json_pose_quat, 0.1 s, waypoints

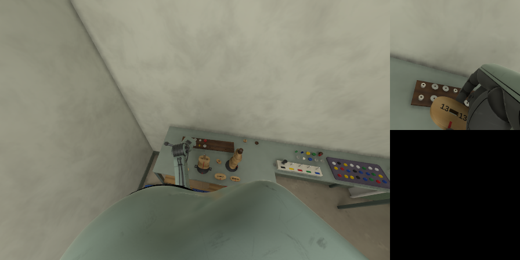R 481 -284 185, 17 6 -98, 33 -94 0, 31, tips 20 22 135, 21 90 137, 8 54 76, -14 52 67. Base. Head -40 54. Camera 88 -47 1020, 46 -38 -81, -64 -77 0
{"arm": {"position": [0.481, -0.284, 0.185], "rotation": [0.014, -0.982, -0.166, -0.090], "gripper": 0.031, "thumb": [0.020, 0.022, 0.135], "index": [0.021, 0.090, 0.137], "middle": [0.008, 0.054, 0.076], "ring": [-0.014, 0.052, 0.067]}, "base": [0.000, 0.000, 0.000], "head": [-0.691, 0.936]}

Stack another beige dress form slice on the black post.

{"arm": {"position": [0.439, -0.293, 0.229], "rotation": [0.019, -0.972, -0.215, -0.090], "gripper": 0.017, "thumb": [0.020, 0.025, 0.135], "index": [0.021, 0.086, 0.136], "middle": [0.008, 0.054, 0.075]}}
